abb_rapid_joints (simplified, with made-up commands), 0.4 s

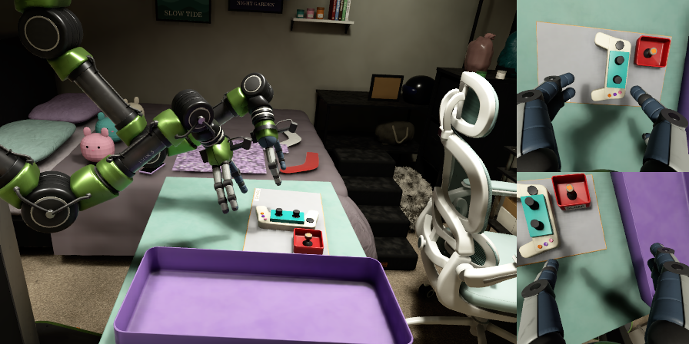R joints -36 32 94 14 -91 118, 604 135 951, 43 -14 -89, 4 -98 17, 126, tips 0 -75 145, 12 74 147, -12 74 147. L joints 17 32 95 46 -107 97, 673 311 951, 34 3 -94, 15 -99 2, 80, tips 0 49 145, 12 -48 146, -12 -48 147. Torso joints 543. Base. Camera 829 -690 1399, -19 89 -41, 97 23 5
T_ROB_R: MoveAbsJ [-36.5,32.4,94.4,14.0,-91.2,117.7], v10, fine, tool0;
T_ROB_R: g_MoveTo 126.1;
T_ROB_R: Set_thumb [0.0,-75.1,145.4];
T_ROB_R: Set_index [11.5,73.7,146.7];
T_ROB_R: Set_middle [-11.5,73.7,146.7];
T_ROB_L: MoveAbsJ [16.8,31.6,95.3,46.1,-107.0,96.7], v10, fine, tool0;
T_ROB_L: g_MoveTo 80.2;
T_ROB_L: Set_thumb [0.0,49.3,145.2];
T_ROB_L: Set_index [11.5,-48.0,146.4];
T_ROB_L: Set_middle [-11.5,-48.0,146.6];
Set_torso [543.1];
Set_base [0.0,0.0,0.0];

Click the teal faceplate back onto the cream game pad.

Stop;
